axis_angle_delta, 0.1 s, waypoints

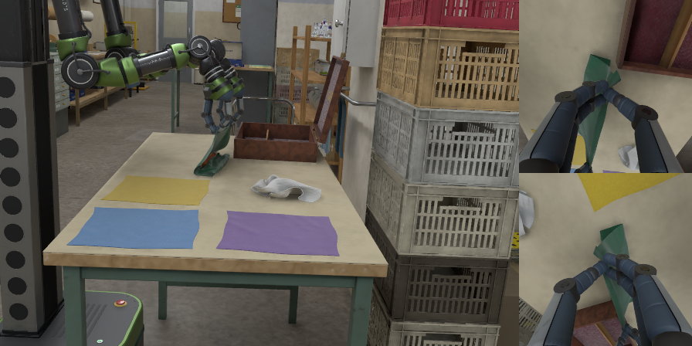R 519 -120 995, -3 0 -100, -96 29 3, 0, tips 0 -5 146, 12 5 147, -12 5 147. L 542 87 982, -4 0 -100, 100 1 -4, 0, tips 0 6 146, 12 -5 147, -12 -5 147. Base. Camera 666 -1804 1286, -1 97 -25, 100 2 5

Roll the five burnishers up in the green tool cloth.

right position: 3.6 -0.7 -2.6; rotation: 0.17 0.99 0.00 3.6; thumb: 0.0 1.7 -0.8; index: 0.0 -1.3 -0.6; middle: 0.0 -1.3 -0.6
left position: 3.1 -0.8 -2.4; rotation: 0.14 0.99 0.00 3.1; thumb: 0.0 -1.7 -0.8; index: 0.0 1.3 -0.6; middle: 0.0 1.3 -0.6
base: 0.0 0.0 0.0
